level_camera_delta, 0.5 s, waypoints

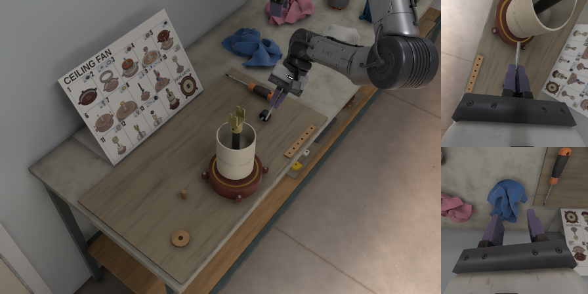R 187 858 1273, -1 100 0, -42 0 -91, 45. L 149 889 882, -42 86 -30, -88 -29 39, 4. Base. Camera 1105, 0 78 63, 100 0 0

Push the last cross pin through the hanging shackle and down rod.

R500500500 L442456461443517494496
